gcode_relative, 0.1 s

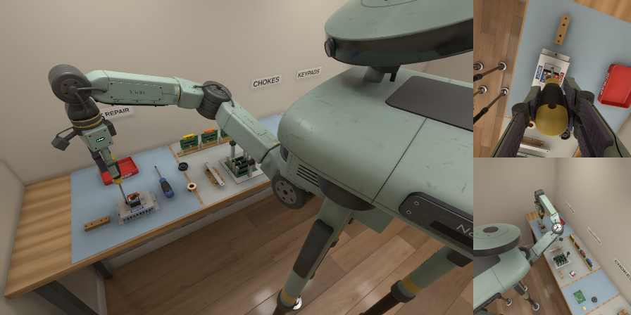R 641 337 204, 0 0 -100, 100 4 0, 31. Base. Camera 66 419 637, 53 -56 -64, -71 -70 3

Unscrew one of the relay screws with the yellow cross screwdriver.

G91 G1 X0.4 Y0.0 Z0.0 A-0.1 B0.2 C12.4 S0.0
